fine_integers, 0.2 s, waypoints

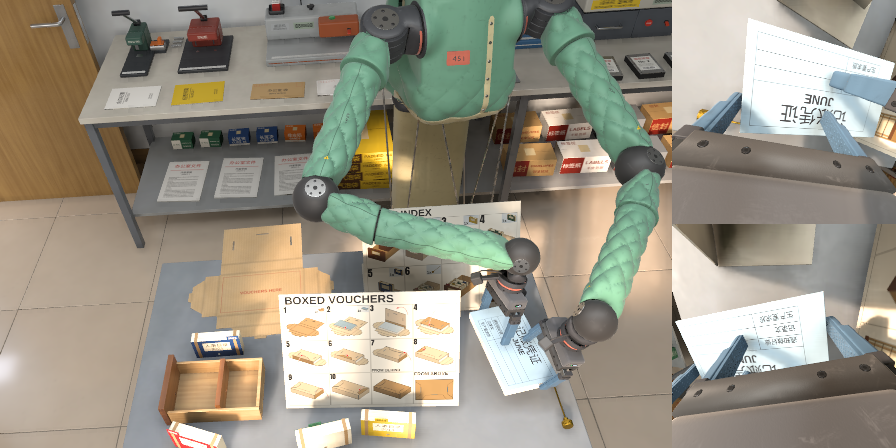R 804 -151 103, 18 -24 -95, -98 -4 -18, 110. L 929 -98 106, -18 -36 -92, -98 8 17, 110. Base. Camera 1585 -660 1372, -69 11 -72, 21 98 -5
80355,-15125,10319,21810,-21485,4625,11000,92942,-9845,10637,18976,-19830,1875,11000,0,0,0

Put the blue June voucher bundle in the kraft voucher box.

80385,-12920,14263,23185,-20434,4872,11000,91523,-6660,14261,19838,-18795,2076,11000,-1,6,0
